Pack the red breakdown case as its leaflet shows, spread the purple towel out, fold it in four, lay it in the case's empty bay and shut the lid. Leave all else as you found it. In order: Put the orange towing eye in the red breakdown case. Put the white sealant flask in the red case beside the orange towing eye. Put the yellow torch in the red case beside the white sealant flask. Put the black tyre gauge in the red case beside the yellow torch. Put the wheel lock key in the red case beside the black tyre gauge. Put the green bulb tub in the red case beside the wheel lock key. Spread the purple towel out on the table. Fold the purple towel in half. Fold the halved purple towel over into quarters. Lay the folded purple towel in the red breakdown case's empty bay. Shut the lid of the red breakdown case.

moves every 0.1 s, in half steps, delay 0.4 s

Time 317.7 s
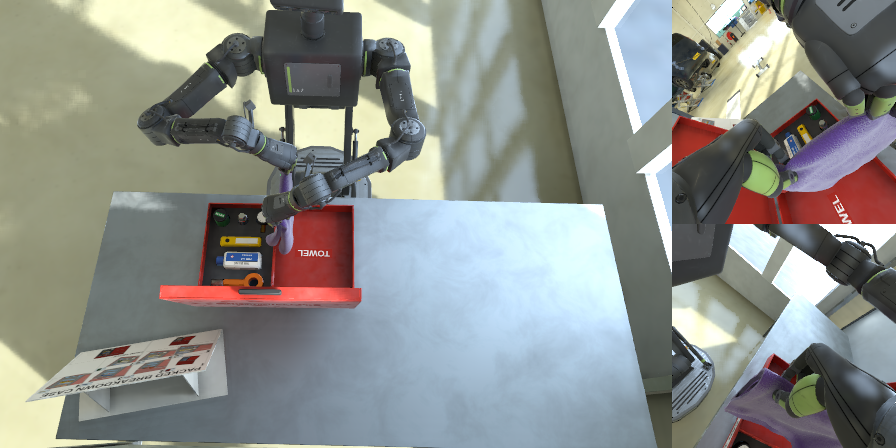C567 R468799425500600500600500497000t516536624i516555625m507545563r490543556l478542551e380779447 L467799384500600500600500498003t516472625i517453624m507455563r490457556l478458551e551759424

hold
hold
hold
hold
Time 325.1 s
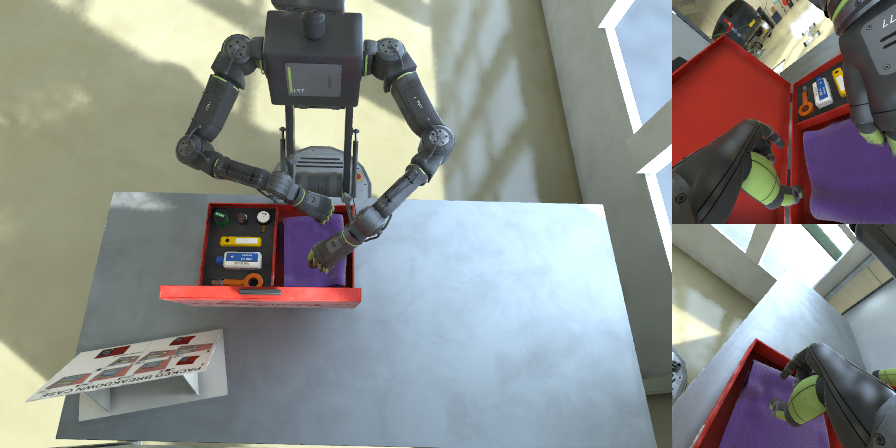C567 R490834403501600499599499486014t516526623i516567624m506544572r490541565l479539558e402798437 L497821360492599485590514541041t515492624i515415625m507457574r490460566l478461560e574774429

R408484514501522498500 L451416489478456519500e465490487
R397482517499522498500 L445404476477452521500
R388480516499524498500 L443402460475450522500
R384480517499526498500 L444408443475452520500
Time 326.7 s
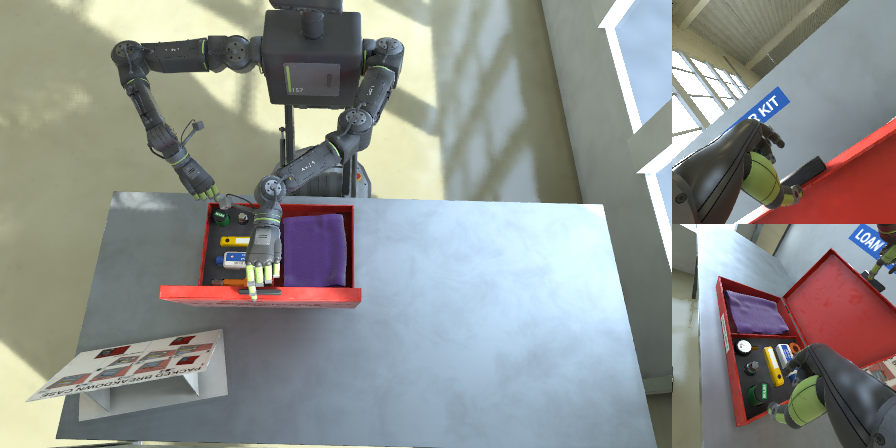C567 R407821415505600495570493429027t515518625i515576626m506544574r490540566l479539560e355773500 L460762323498572431504569572041t515492624i515415625m507457574r490460566l478461560e518757428

R418484513500518500500
R441488511500514500500
R466492506500508500500
R487494504
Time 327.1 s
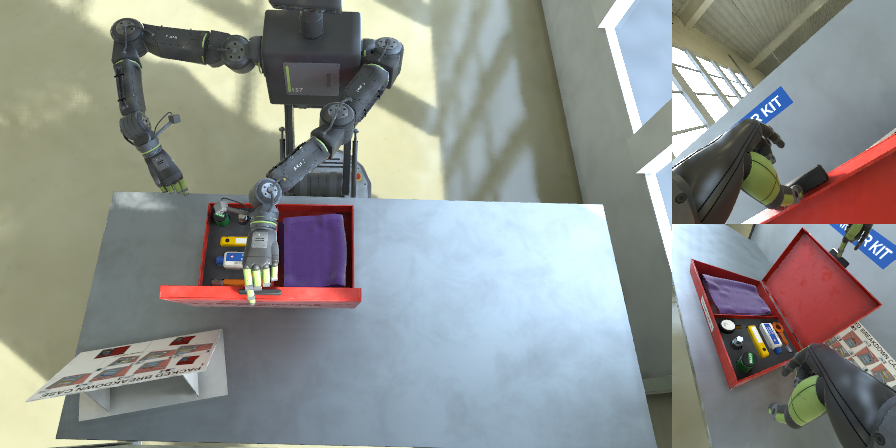C567 R385817419505600493556491418027t515518625i515576626m506544574r490540566l479539560e355765513 L460761321499571430501570571041t515492624i515415625m507457574r490460566l478461560e507757433

R501496502
hold
hold
hold
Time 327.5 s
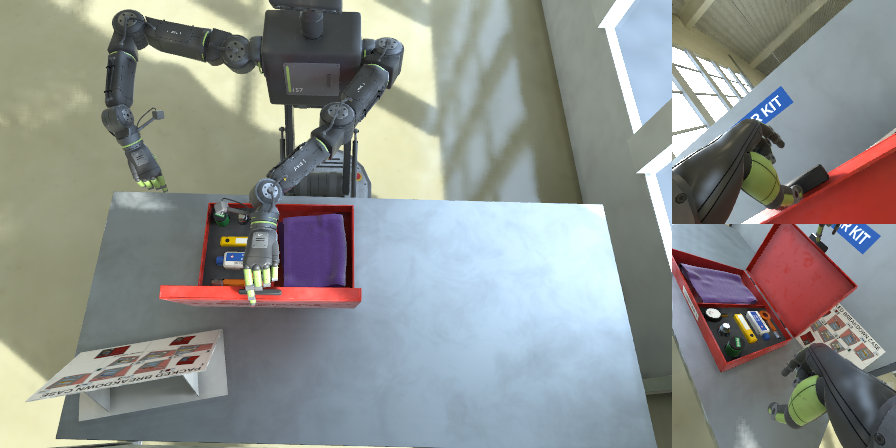C567 R374816421505600493549491413027t515518625i515576626m506544574r490540566l479539560e357762518 L460761321499571430501570571041t515492624i515415625m507457574r490460566l478461560e506757433

hold
R504498501
R506498500
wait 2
L504500507
L505516511498500501500
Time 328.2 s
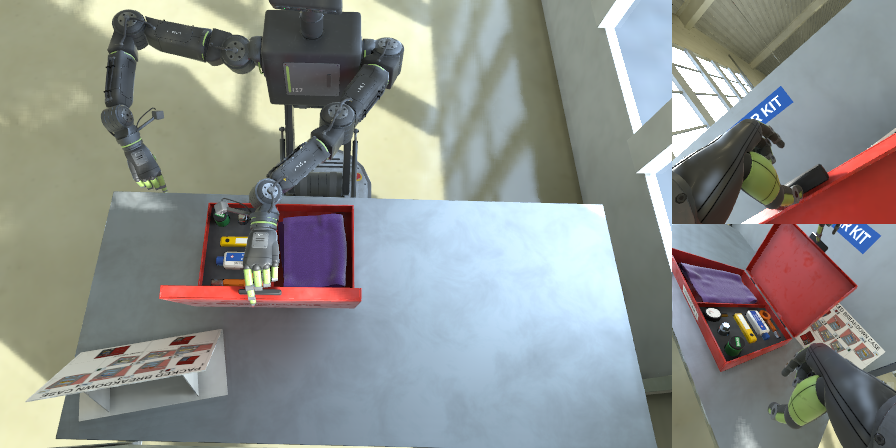C567 R374816420505600493549491413027t515518625i515576626m506544574r490540566l479539560e357762518 L460762321499571430501570571041t515492624i515415625m507457574r490460566l478461560e506757433

L508534514
L511546518498500501500
L507550519
L503546518
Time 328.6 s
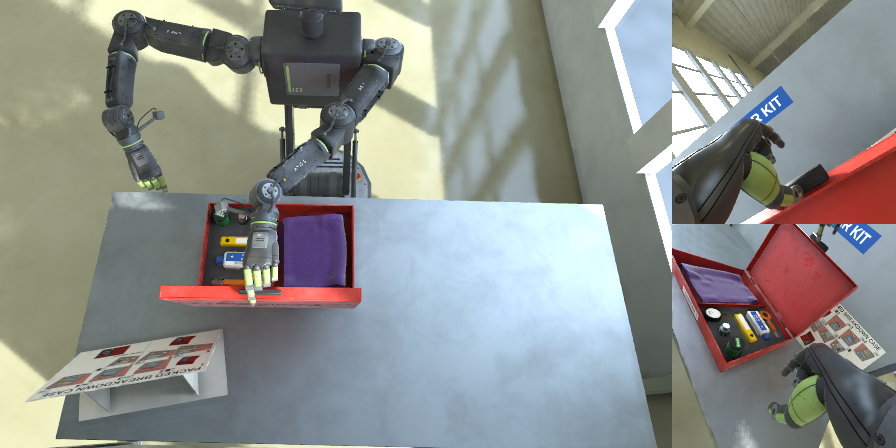C567 R374816420505600493549491413027t515518625i515576626m506544574r490540566l479539560e356762518 L459762321499571430501570571041t515492624i515415625m507457574r490460566l478461560e507757433

L501536518t500493500i500506500e515512494
L502512529502500499500e519496494
L505488540506500500500t500488500i500506500e530486495
L504480557510502499500t500497500l501500499e536478496
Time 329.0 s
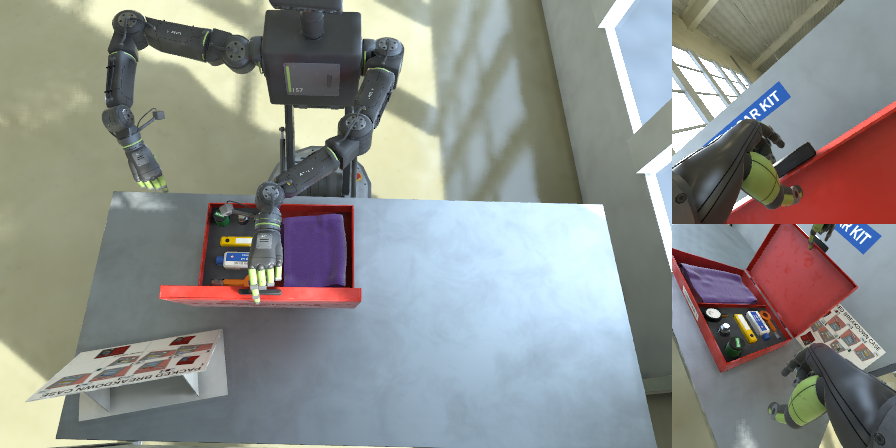C567 R374815420505600493549492413027t515518625i515576626m506544574r490540566l479539560e356762518 L461771324499570429501571570041t515492624i515415625m507457574r490460566l478461560e519761427

L506476571512504499500t501490499i501513499m500500497r500500498l501500498e543474496
L506478584515508500500t501482496i502522496r500500497l501500497e549470498
R503496503 L506482594516512499500t502479495i503523495m500500497r500500497
L508490600518518499500t502481495i503520495m500500497r500500497l501500497
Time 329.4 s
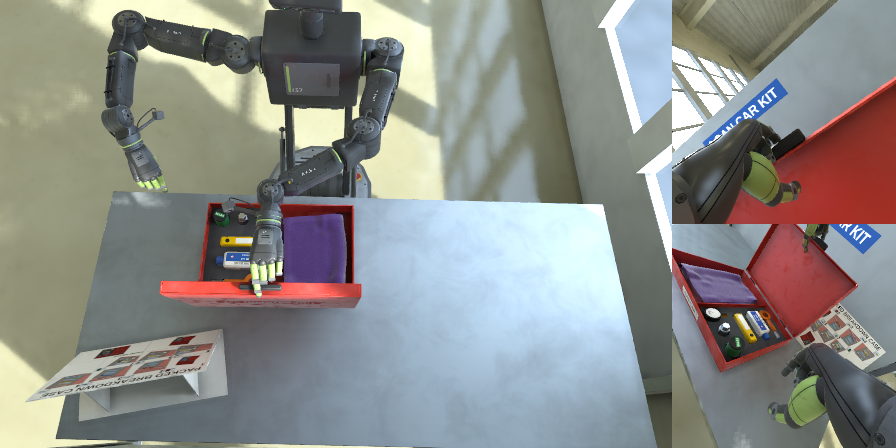C567 R374816420505600493549491413027t515518625i515576626m506544574r490540566l479539560e356762518 L460775330499572430501570572033t515485624i515418625m507457574r490460566l478461560e525761425

L508498600518522499500t502484495i502514496m500500497r500500497
L506504598518522497500t500482494m500500497l500500498e549486504
L505510596517524495500t501472489i503525490m500500497r500500497l500500498
L501518591517522495500t501473489i503526489m500500497l500500498
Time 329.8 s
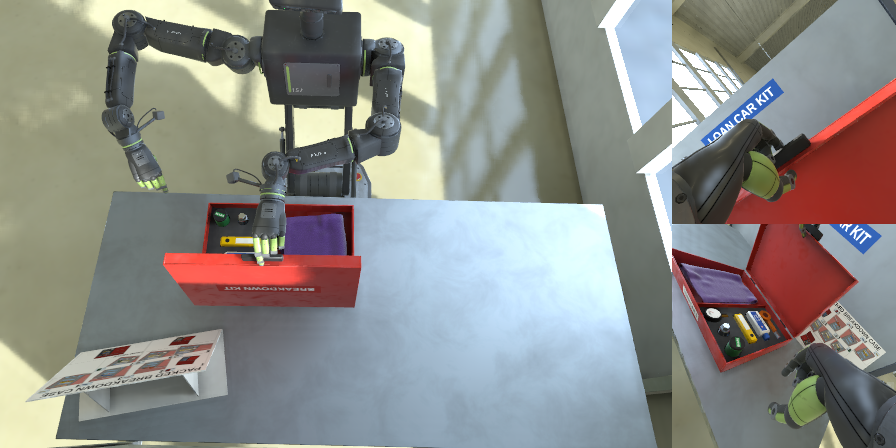C567 R374816420505600493549491413027t515518625i515576626m506544574r490540566l479539560e356762518 L461771347496578438506562578008t516469622i517437622m507457571r490460563l479461557e537755425

L497524582515520496500t500481493i503519492
L495518562512516497500t500493497i502504498m500500501r500500501l500500501
L491512542508512498500t499502499i500494501m500500502e504498501
Lt499504500i500493501
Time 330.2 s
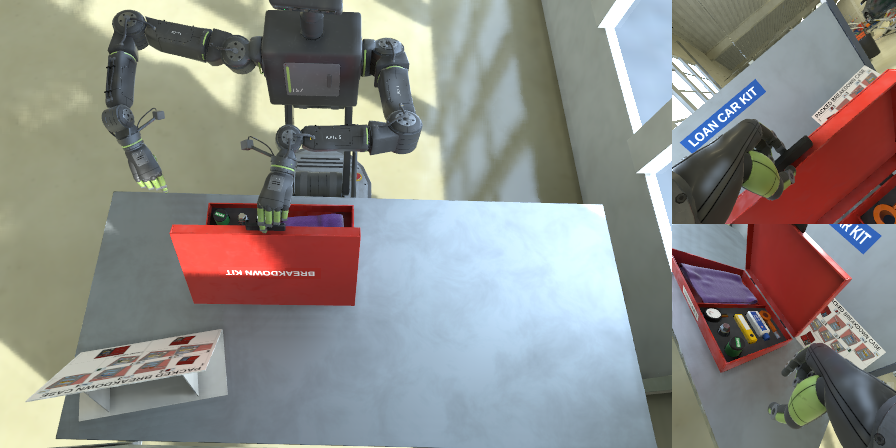C567 R374815420505600493549491413027t515518625i515576626m506544574r490540566l479539560e357762518 L462774369488586450521551583003t518465621i516439623m507457568r490460560l479460554e550753425

L493494504502502499500t500506500i500492501m500500501
L498496494t499512502i500491502m500500503r500500502l500500502
L500496492t498514502i499492502m500500505l501501502
L502496491t498514502i499493501m499500505r500500502l501501503
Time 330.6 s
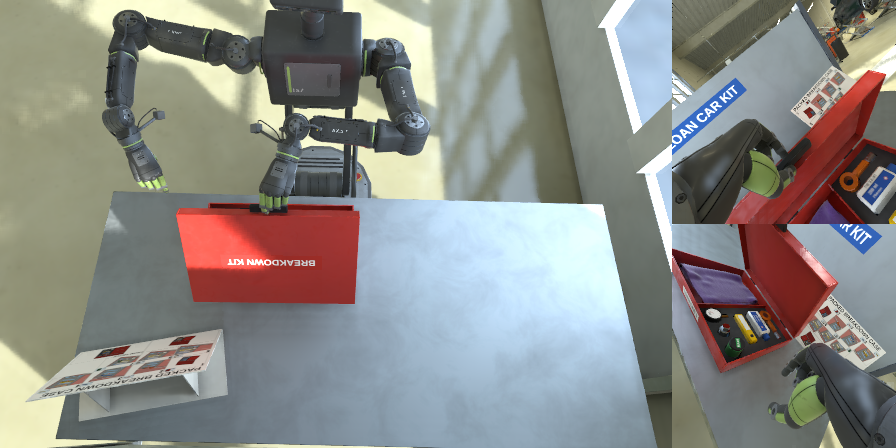C567 R375815420505600493549492413027t515518625i515576626m506544574r490540566l479539560e357762518 L461780382485590460532543585002t518466622i517440622m507457567r490460560l479460554e553755425

L500494492502502499500t498512501i499493501r500500502l500500502
L496496495509510495500t498517499i499488500m500499502r500500502l500500503
L493500496518520489500t498515499r500500502l500500502
L490504495525526485500i500493500r500500502
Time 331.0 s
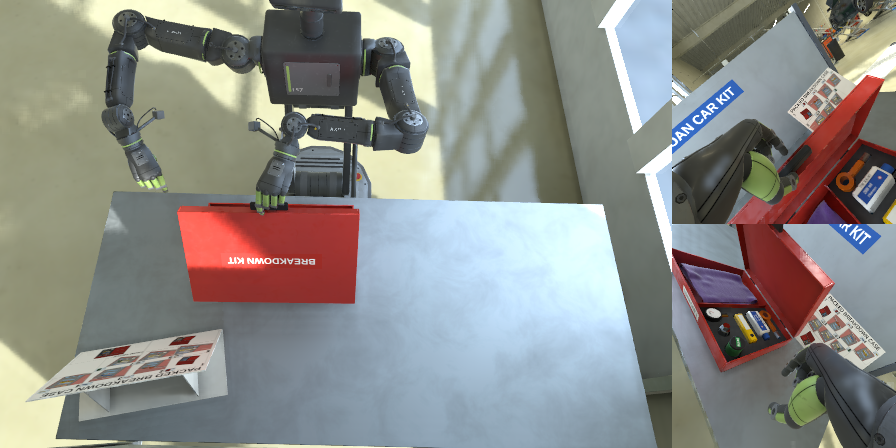C567 R374816421505600493549491413027t515518625i515576626m506544574r490540566l479539560e356762518 L460779382485591461533542585020t517478623i516430625m507457570r490460562l479461556e552754425

L488506495529532483500
L489506497530534483500t499499500
L488510503527532484500t500496500
L493528533513522494500t500494501
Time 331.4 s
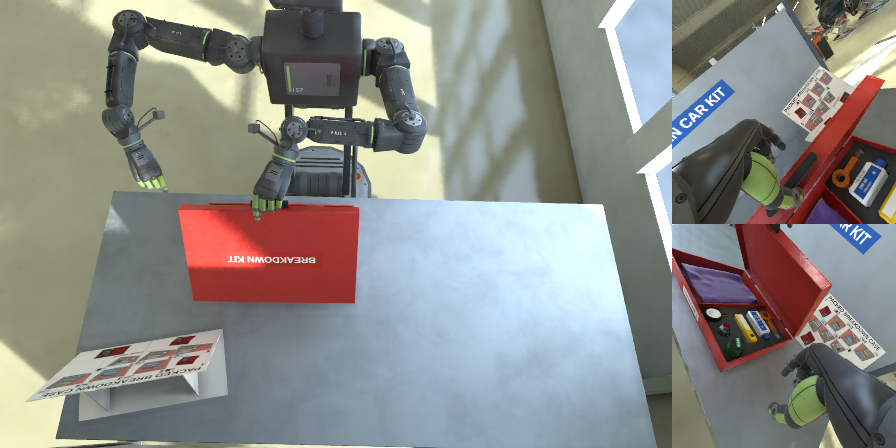C567 R374815421505600493549491413027t515518625i515576626m506544574r490540566l479539560e356762518 L459779381487594468541534584045t515497624i515418625m506456574r491460564l479461559e551754425

L501550566497512505500t500493501
L507566581488506510500t500493501e549534498
L509574583485502513500t500493500e544536500
L507580575485500515500t499494500
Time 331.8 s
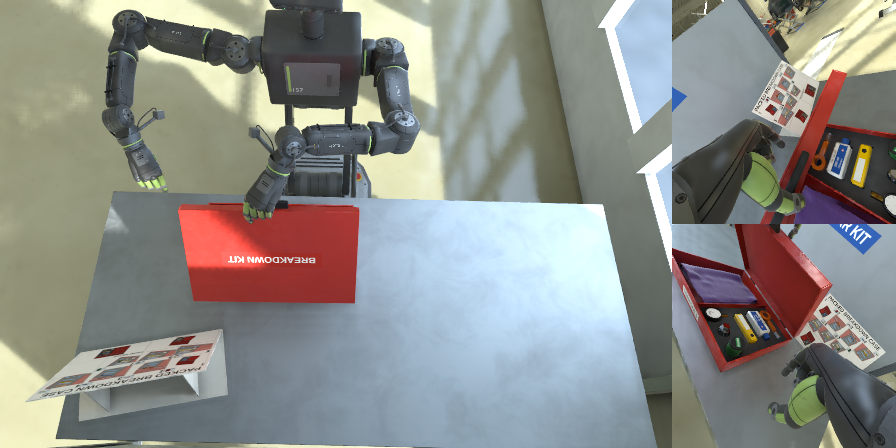C567 R374815420505600493549492413027t515518625i515576626m506544574r490540566l479539560e356762518 L456781381495600492563509577050t514501623i515415625m507456574r491460565l479461559e545754425

L505586569485500515500t499495500
L505586561485500515500t498496500
L505584553485500515500t498496500
L505574540487500512500
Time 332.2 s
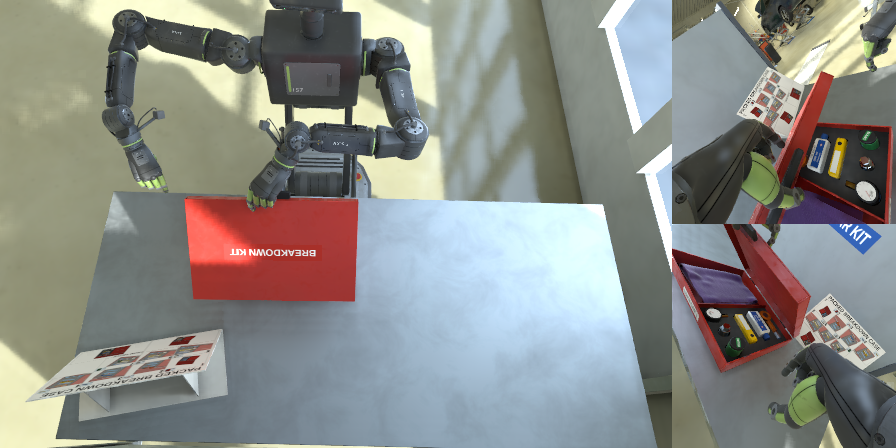C567 R374815421505600493549491413027t515518625i515576626m506544574r490540566l479539560e356762518 L456795396489598486567518572043t516494624i515415625m507456574r491460565l479461559e554761424

L505564530488500510500e507564508
L504558522490500509500e503558512
L505556517492500509500t497496500e504554513
L506556515492500509500e504554515
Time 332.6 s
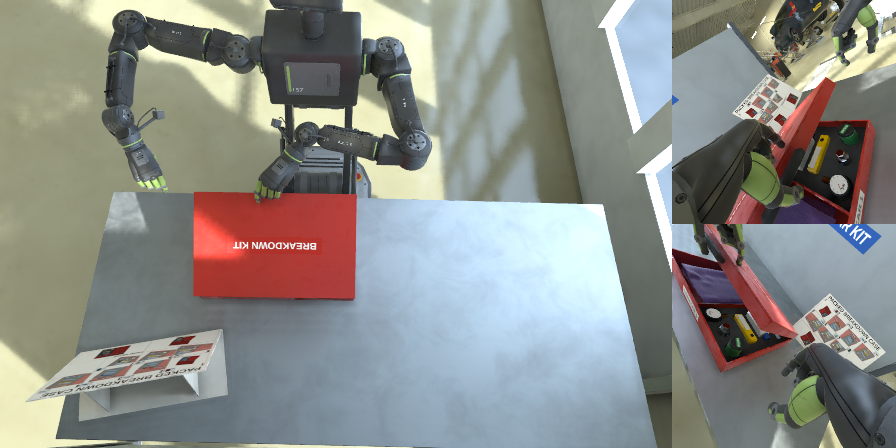C567 R374815421505600493549491413027t515518625i515576626m506544574r490540566l479539560e356762518 L456814409478595476565532569041t516492624i515415625m507456574r491460565l479461559e559777424

L506558513492498507500e505556517
L505554509492498507500e503550518
L506548507493500506500i499502500
L506540507495500504500t497496500
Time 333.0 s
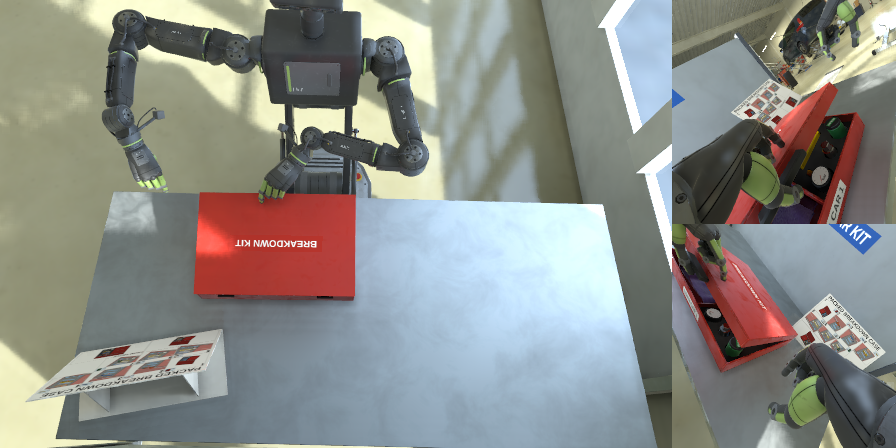C567 R374815421505600493549491413027t515518625i515576626m506544574r490540566l479539560e356762518 L456827415471591469562542566042t516492624i515414625m507456574r491460565l479461559e561790427

L506532507
L504528507498500501500
L504526507498500501500i500505500
L504522505t499500500
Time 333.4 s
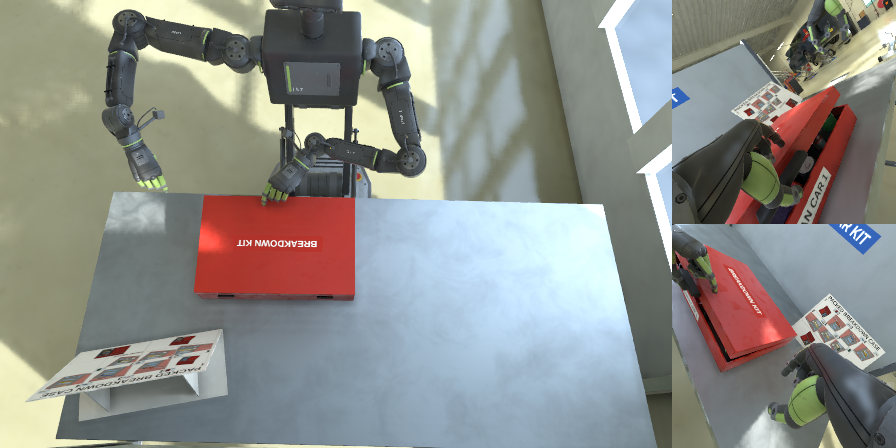C567 R374815421505600493549491413027t515518625i515576626m506544574r490540566l479539560e356762518 L457839418466587464559549563042t515492624i515414625m507456574r491460565l479461559e562802431

Lt502502500
Lt502503500i502511501
Lt502503500i502513501
L502512501t501507500i503509502
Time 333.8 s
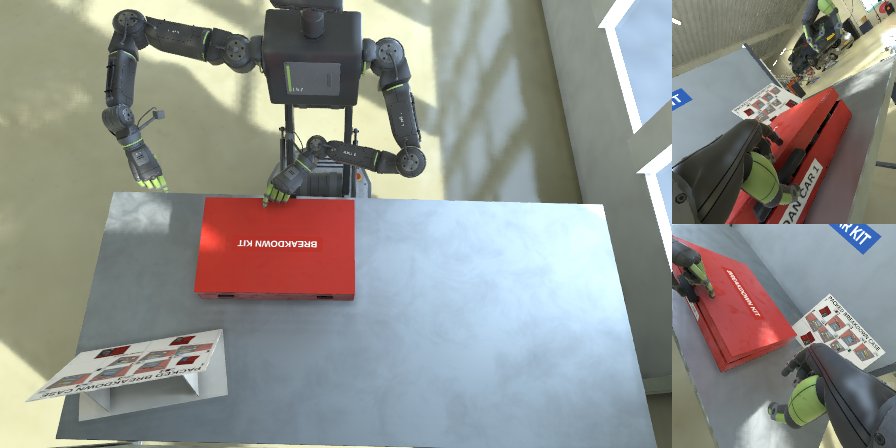C567 R374815421505600493549491413027t515518625i515576626m506544574r490540566l479539560e356762518 L457844419464585461558553562041t513488624i514409625m507456574r491460565l479461559e563807434

L503510516505498496500
L505504530509500495500i503510502e486496496
L516484533514502490500i503513502
L534464525516504485500i503515502
L553446510520504482500i502514501
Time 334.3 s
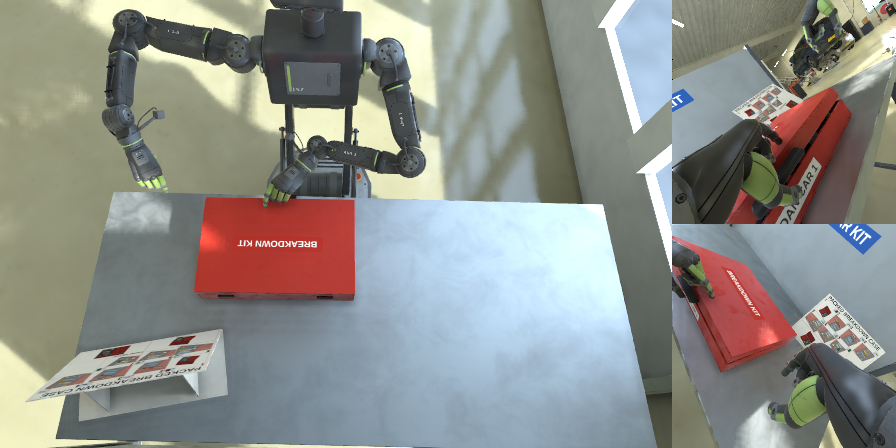C567 R374815421505600493549491413027t515518625i515576626m506544574r490540566l479539560e356762518 L457844420464584460558554561046t515492624i514407624m507456574r491460565l479461559e563808434

L563434496521504479500
L564430492521504479500i499496500e548396486
L560434493520504482500i498491499e546396495
L548446494516504485500
